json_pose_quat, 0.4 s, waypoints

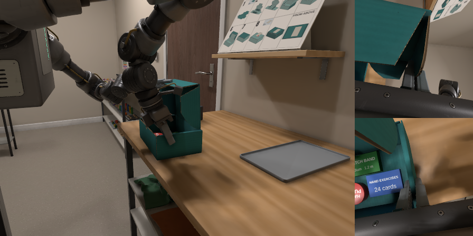R 444 -133 63, 41 -1 -91, -4 -100 0, 9. L 502 6 221, 65 -76 10, -14 1 99, 2. Base. Camera 200 -706 297, 41 87 -26, 90 -43 0
{"right": {"position": [0.444, -0.133, 0.063], "rotation": [0.003, 0.978, -0.020, 0.209], "gripper": 0.009}, "left": {"position": [0.502, 0.006, 0.221], "rotation": [0.681, 0.641, 0.199, 0.292], "gripper": 0.002}, "base": [0.000, 0.000, 0.000]}

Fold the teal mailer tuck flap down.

{"right": {"position": [0.444, -0.134, 0.055], "rotation": [0.001, 0.978, -0.017, 0.209], "gripper": 0.000}, "left": {"position": [0.503, 0.006, 0.214], "rotation": [0.693, 0.616, 0.160, 0.339], "gripper": 0.012}, "base": [0.000, 0.000, -0.001]}
